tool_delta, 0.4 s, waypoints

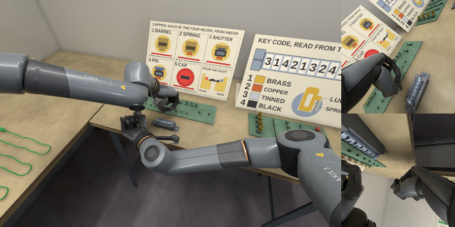R -142 405 415, -29 -46 84, -59 78 22, 0, tips 38 63 102, 25 42 64, 6 40 65, -13 37 59. L -8 455 459, 0 100 1, -74 1 -67, 0, tips 17 -38 108, 24 -51 109, 6 -44 68, -13 -41 61. Base. Head 6 46. Camera 1323, 0 72 69, 100 0 0

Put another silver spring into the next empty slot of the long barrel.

R500500500t499501499i500500499m500500500r500500500 L507538507499500500501t501497498i500502499m500500500r500500499 B500500500
